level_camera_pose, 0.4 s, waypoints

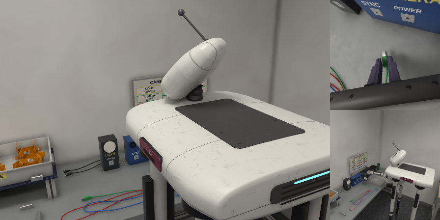R -87 787 1453, -54 84 7, 51 26 82, 14. Base. Camera 838, -1 32 95, 100 3 0
R478697613446584507551526582014 B500500500

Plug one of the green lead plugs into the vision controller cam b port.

R479692615458587526559505580010
